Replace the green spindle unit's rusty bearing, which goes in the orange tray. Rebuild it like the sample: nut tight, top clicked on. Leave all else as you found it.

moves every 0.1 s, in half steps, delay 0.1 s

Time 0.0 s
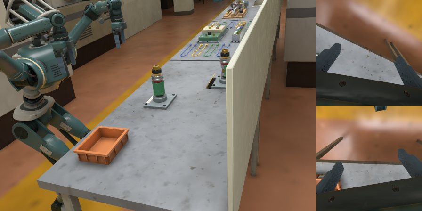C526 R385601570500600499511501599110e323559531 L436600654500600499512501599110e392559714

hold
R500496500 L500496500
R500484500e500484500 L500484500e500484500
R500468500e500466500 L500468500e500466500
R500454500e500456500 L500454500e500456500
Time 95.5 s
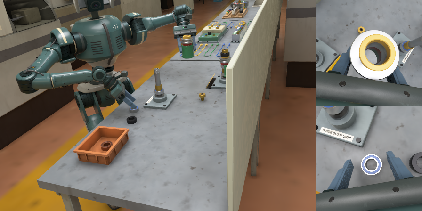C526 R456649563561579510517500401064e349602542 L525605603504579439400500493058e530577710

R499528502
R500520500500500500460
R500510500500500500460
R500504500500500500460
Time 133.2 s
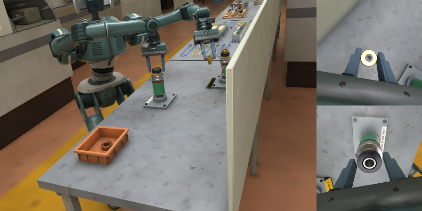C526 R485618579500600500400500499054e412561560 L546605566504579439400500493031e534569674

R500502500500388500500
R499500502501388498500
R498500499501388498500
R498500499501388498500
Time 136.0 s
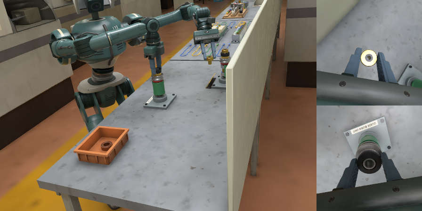C526 R485618579500600500555500583045e414574557 L546605566504579439400500493031e534569674

R499500497498612503500
R499500497498612503500
R499500497496612502500
R499500497498614503500
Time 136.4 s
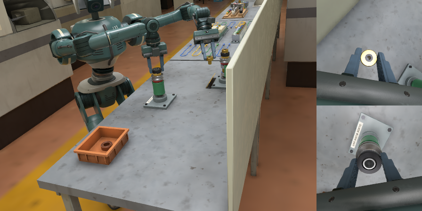C526 R485618579501600501599499516045e413573557 L546605566504579439400500493031e534569674

R498500499498614503500
R498500499498614503500e502482505
R498500499500612504500
R498500499500612504500
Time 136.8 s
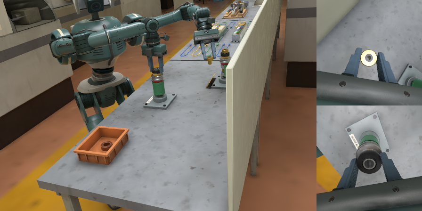C526 R485618579501600500578499438045e413571557 L546606566504579439400500493031e534569674

R498500499500612504500
R498500499501612503500
R498500499501614503500
R500500500501614503500
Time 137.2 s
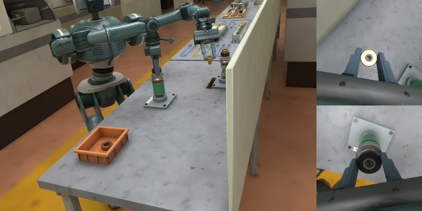C526 R485618579501600499508499400045e413568558 L546605566504579439400500493031e534569674

R500498500501612503500
R500498500502612501500
R500498500500612500500
R500498500499612502500
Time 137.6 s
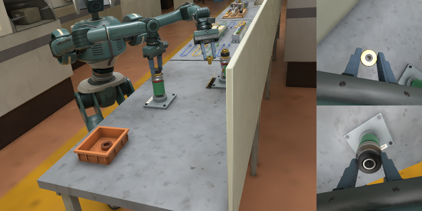C526 R485619579500600500431500427045e412566559 L546605566504579439400500493031e534569674

R500498500499612502500
R500498500499612502500
R500498500499614502500
R500498500499614502500e501476510
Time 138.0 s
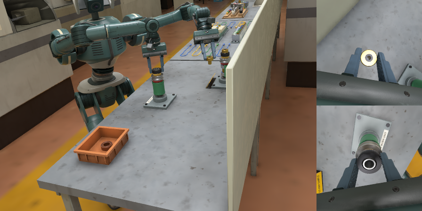C526 R485619579500600500400500501045e412563559 L546605566504579439400500493031e534569674

R502498501501612503500
R502498501501612503500
R502498501501604503500
R502498501501566503500
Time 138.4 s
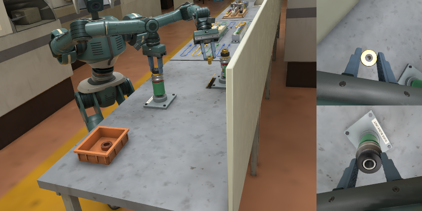C526 R485619579501600500433501574045e412559561 L546605566505579439400500493031e534569674

hold
R502496501502504501500
hold
R502496501502500501510
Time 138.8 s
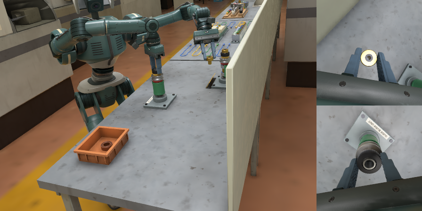C526 R484619579500600499449501586045e412557562 L546605566504579439400500493031e534569674

R502496501502498501509
R500500500502490501500
R500502500500456500500
R500502500500420500500
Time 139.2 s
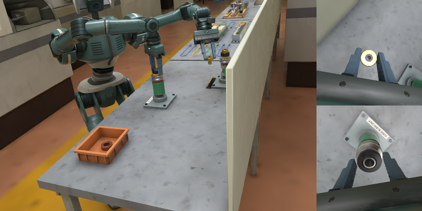C526 R485618579500600500444500583054e412558562 L546605566504579439400500493031e534569674

R499502502500402500500
R498500499500398500500
R498500499500398500500
R500500500501398498500
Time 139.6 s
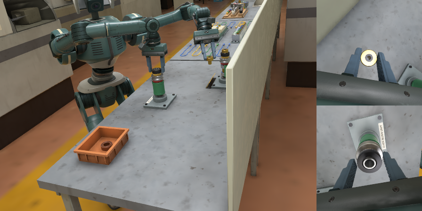C526 R485618579500600500403500526054e412561560 L546605566504579439400500493031e534569674

R500500500501398498500
R498502499500400500500
R500500500500398500500
R500500500500398500500
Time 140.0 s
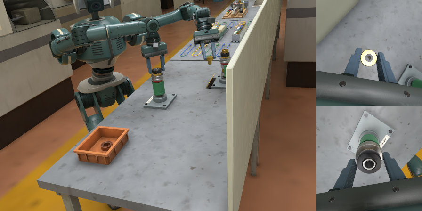C526 R485618579500600500412500453054e412564559 L546605566504579439400500493031e534569674

R500500500501398498500
R500500500501398498500
R499500502500400500500
R499500502500400500500
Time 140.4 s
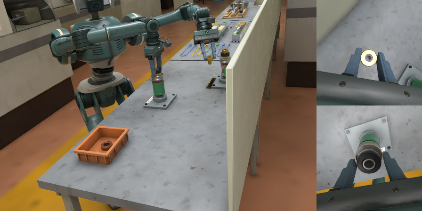C526 R485618579500600500467500405054e413567558 L546605566504579439400500493031e534569674

R500500500501398498500
R501500498501396498500
R498502499500398500500
R499500502500406500460
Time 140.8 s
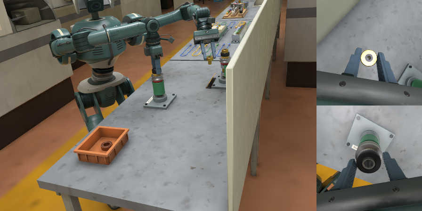C526 R485618579500600500541500409054e413569558 L546605566504579439400500493031e534569674

R500500500500442500460
R500500500500486500460
R500502500500542500490
R500502500500586500490
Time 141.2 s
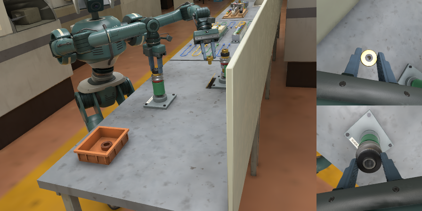C526 R485618579500600500566500425045e413570558 L546605566504579439400500493031e534569674

R500500500500608500490
R500500500499612502500
R500500500499610502500
R500500500499612502500
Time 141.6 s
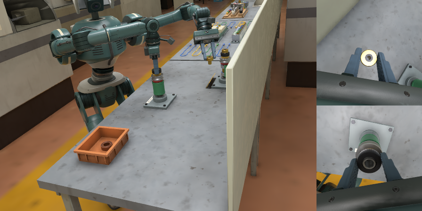C526 R485618579500600500495500400045e413569558 L546605566504579439400500493031e534569674

R501500498499612502500
R501500498499612502500e499480506
R501500498499612502500
R501500498499612502500
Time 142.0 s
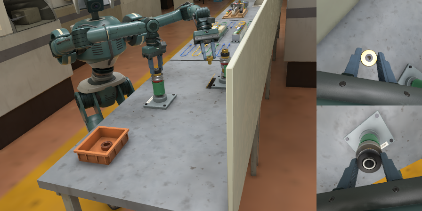C526 R485619579500600500424500435045e412566559 L546605566504579439400500493031e534569674

R501500498499612502500
R501500498499612502500
R501500498498612503500
R500500500500486500500
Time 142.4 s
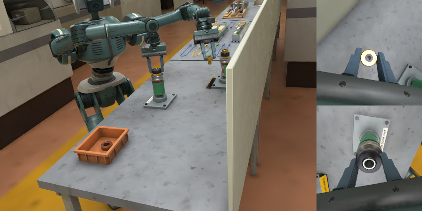C526 R485619579501600500400501510046e412563559 L546605566504579439400500493031e534569674

hold
hold
hold
hold
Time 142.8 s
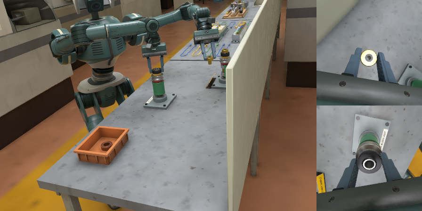C526 R485619579500600500400500495045e412563559 L546605566504579439400500493031e534569674

R501500503501542498500
R501500503501582498500
R501500503500596500500
R502500501500590500500
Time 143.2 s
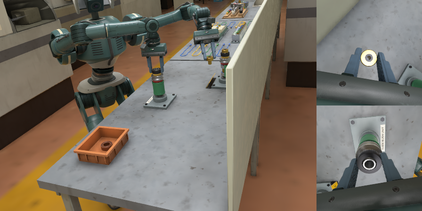C526 R485619579501600500405501530045e412562560 L546605566504579439400500493031e534569674

R501500498502578501500
R499498497502566501500
R498498499500540500500
hold
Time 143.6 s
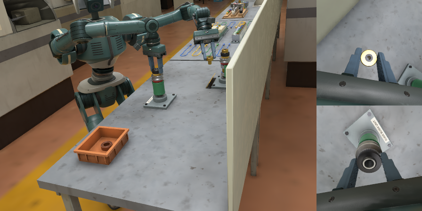C526 R485619579501600500431500572045e412560561 L546605566504579439400500493031e534569674

R500500500500508500500
hold
hold
R500500500500504500517
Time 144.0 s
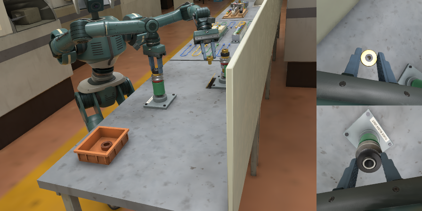C526 R485619579501600500432501574045e412559561 L546605566504579439400500493031e534569674

hold
hold
hold
hold
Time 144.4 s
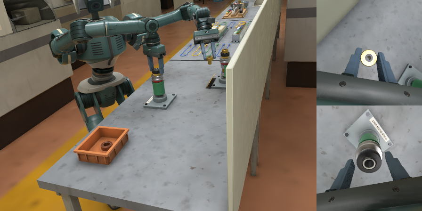C526 R485619579501600500433501575062e412559561 L546605566504579439400500493031e534569674

hold
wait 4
R500496500
R500484500502502501500
R497472498501502503518 L497498501
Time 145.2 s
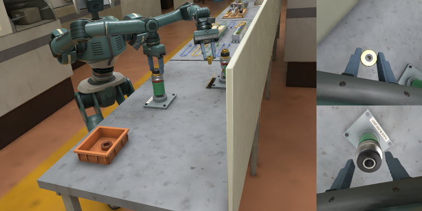C526 R485618579501600500434500575062e412559561 L546605566504579439400500493031e534569674

R477458492 L487494502
R453448485500498500500 L473490503
R426452476501494498500 L447488504
R407464470500492500500 L421490506
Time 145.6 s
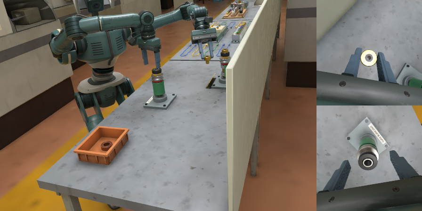C526 R478609577501600500434500575080e407555559 L542604566504579439400500493031e534568675

R400472466500490500500 L406492509
R396476464500490500500 L397492511
R395478466500490500500 L393496511
R395478466499490502500 L391496510e492474486
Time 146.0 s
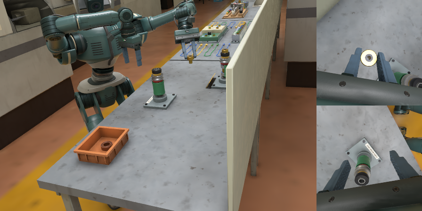C526 R457603570501600500429501570080e387551550 L522603568505579439400500492031e534566676

R401480467501490503500 L394498509e490472481
R409484469502492501500 L394498509e488472473
R432488478500494500500 L401500508e486474467
R457492487 L408502508e486474464
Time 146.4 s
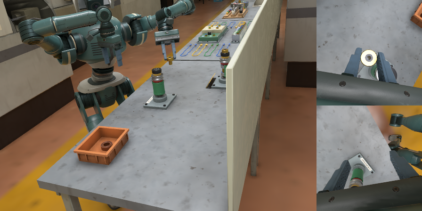C526 R437599563501600501424501565080e365552546 L499602570505579439400500493031e532560672

R481496494 L432506507
L459510504
L481512501
L495514502
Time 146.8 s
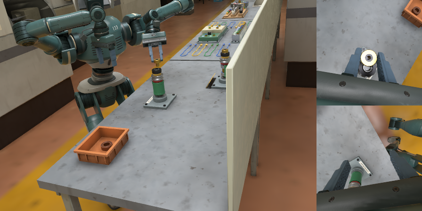C526 R433598562501600500424501565080e359552546 L486604572504579439400500493031e529556666

L500510500
hold
hold
hold
L496500511
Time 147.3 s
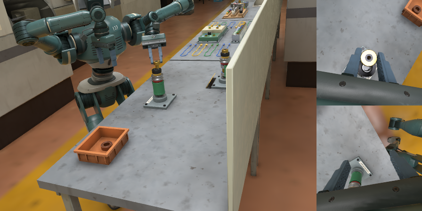C526 R433598562501600500424500565080e359552546 L486605571504579439400500493031e529557665

L493502521
L494504522
L496508516
L497516510
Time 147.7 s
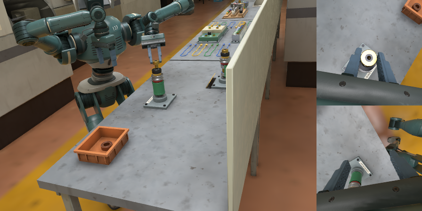C526 R433598562501600500424500565080e359552546 L485606575504579439400500493031e530557667

L498520503
L500522500
L500524500
L500524500
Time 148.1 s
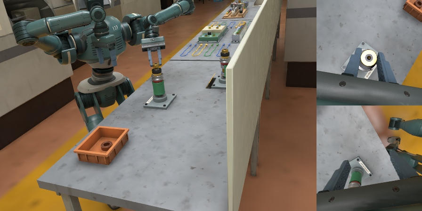C526 R433598562501600500424500565080e359552546 L485611576504579439400500493031e531559667

L500524500e500504496
L500524500
L500530500
L500532500
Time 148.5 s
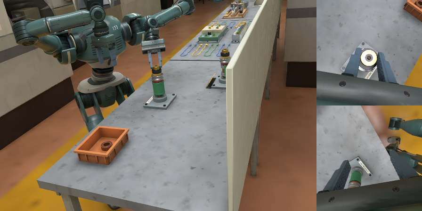C526 R433598563501600500424501565080e360552546 L485613576505578437400500493031e531560667

hold
hold
L500524500
L500516500
L500510500
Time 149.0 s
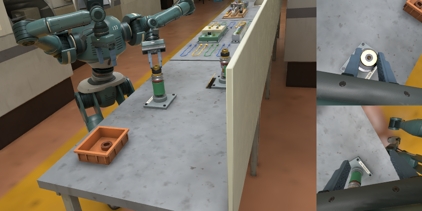C526 R433598563501600500424501565080e359552546 L485613576505577436400500493031e531560667

L500504500504500500517
L500502500
hold
hold
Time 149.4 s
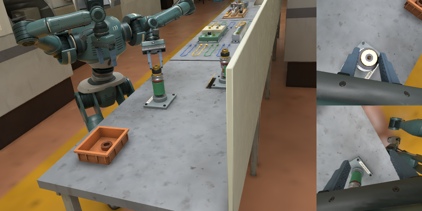C526 R433599562501600500424500565080e359552546 L485613576504578438400500493044e531560667

L500498500
L500486500
L503474502500500500532
L516460516
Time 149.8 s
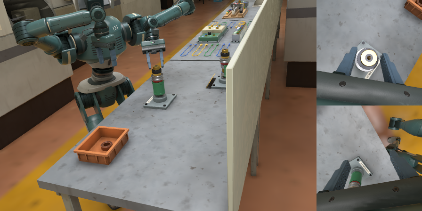C526 R433598562501600500424500565080e359552546 L485612576504579438400500493048e531560667

L531454534
L548460557e508508587
L561472571
L569478578
